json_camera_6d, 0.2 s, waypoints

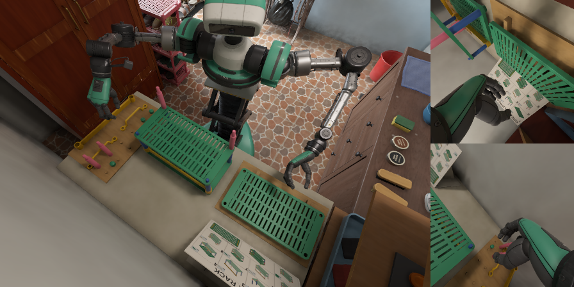R -389 -125 809, 0 47 88, -24 86 -45, 32, tips 15 23 124, 24 71 126, 6 71 125, -10 40 66, -22 39 60. L 330 166 825, -2 96 -28, 94 -8 -33, 34, tips 15 -23 125, 21 -71 125, 4 -71 125, -12 -72 122, -27 -74 109. Base. Camera 1820, 1 -46 -89
{"right": {"position": [-0.389, -0.125, 0.809], "rotation": [0.971, 0.212, -0.110, -0.239, 0.859, -0.453], "gripper": 0.032, "thumb": [0.015, 0.023, 0.124], "index": [0.024, 0.071, 0.126], "middle": [0.006, 0.071, 0.125], "ring": [-0.010, 0.040, 0.066], "little": [-0.022, 0.039, 0.060]}, "left": {"position": [0.330, 0.166, 0.825], "rotation": [0.337, 0.268, 0.902, 0.941, -0.075, -0.330], "gripper": 0.034, "thumb": [0.015, -0.023, 0.125], "index": [0.021, -0.071, 0.125], "middle": [0.004, -0.071, 0.125], "ring": [-0.012, -0.072, 0.122], "little": [-0.027, -0.074, 0.109]}, "base": [0.000, 0.000, 0.000]}

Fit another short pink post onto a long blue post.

{"right": {"position": [-0.439, -0.093, 0.847], "rotation": [0.964, 0.235, -0.123, -0.265, 0.853, -0.450], "gripper": 0.035, "thumb": [0.015, 0.022, 0.124], "index": [0.024, 0.072, 0.126], "middle": [0.006, 0.072, 0.125], "ring": [-0.010, 0.040, 0.065], "little": [-0.021, 0.039, 0.060]}, "left": {"position": [0.330, 0.166, 0.825], "rotation": [0.338, 0.268, 0.902, 0.941, -0.076, -0.330], "gripper": 0.033, "thumb": [0.015, -0.023, 0.125], "index": [0.021, -0.072, 0.125], "middle": [0.004, -0.071, 0.125], "ring": [-0.012, -0.071, 0.122], "little": [-0.027, -0.074, 0.109]}, "base": [0.000, 0.000, 0.000]}
